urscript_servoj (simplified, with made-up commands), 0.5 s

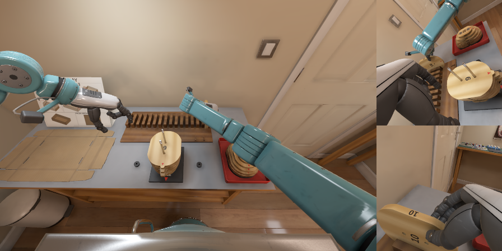R joints 64 -7 -62 44 -1 -93 145, 649 -110 143, 56 0 -83, 0 -100 0, 16, tips 15 31 124, 23 63 125, 6 61 125. L joints 76 72 -60 122 98 -67 -11, 403 234 312, 0 0 -100, -50 87 0, 43, tips 16 -7 125, 15 -87 126, 6 -43 74. Torso joints 368. Base. Head 0 49. Camera 127 0 622, 66 0 -75, 0 -100 0
right: servoj([1.1241, -0.1145, -1.0865, 0.7617, -0.0125, -1.6313, 2.5357])
right: rq_move(213)
right: set_thumb([0.015, 0.031, 0.124])
right: set_index([0.023, 0.063, 0.125])
right: set_middle([0.006, 0.061, 0.125])
left: servoj([1.3201, 1.2505, -1.0447, 2.1357, 1.7179, -1.1681, -0.1952])
left: rq_move(140)
left: set_thumb([0.016, -0.007, 0.125])
left: set_index([0.015, -0.087, 0.126])
left: set_middle([0.006, -0.043, 0.074])
set_torso([0.368])
set_base([0.000, 0.000, 0.0000])
set_head([0.0005, 0.8497])

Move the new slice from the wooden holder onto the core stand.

right: rq_move(224)
right: set_thumb([0.016, 0.032, 0.124])
right: set_index([0.024, 0.058, 0.125])
right: set_middle([0.007, 0.058, 0.125])
set_base([0.000, 0.000, -0.0002])
